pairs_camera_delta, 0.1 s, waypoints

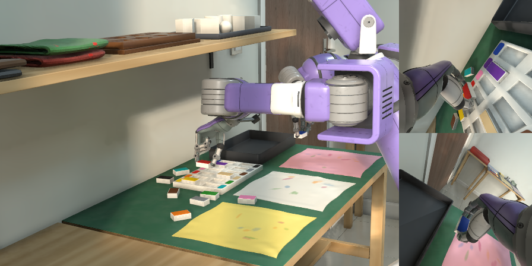R 350 -5 2031, 3 97 23, 57 -20 79, 42, tips 15 18 124, 24 75 125, 6 74 125, -10 43 56. L 17 83 1778, -22 96 -16, 82 10 -56, 26, tips 15 -18 124, 15 -74 125, 6 -45 63, -10 -43 56. Base. Camera 544, -3 -97 -23

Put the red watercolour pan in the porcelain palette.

R: position x=+0 y=+0 z=+1 rotation rx=+0.3 ry=-0.8 rz=-0.3 grip=-15 thumb thumb_x=+1 thumb_y=+12 thumb_z=-2 index index_x=+0 index_y=-5 index_z=+0 middle middle_x=+0 middle_y=-6 middle_z=-2 ring ring_x=+0 ring_y=+0 ring_z=+0 | L: position x=+2 y=+18 z=-2 rotation rx=-0.1 ry=-2.9 rz=-0.7 grip=-14 thumb thumb_x=+0 thumb_y=-12 thumb_z=-2 index index_x=+1 index_y=+12 index_z=-2 middle middle_x=+0 middle_y=+0 middle_z=+0 ring ring_x=+0 ring_y=+1 ring_z=+0 | base forward=+0 left=+0 turn_left=+0.0
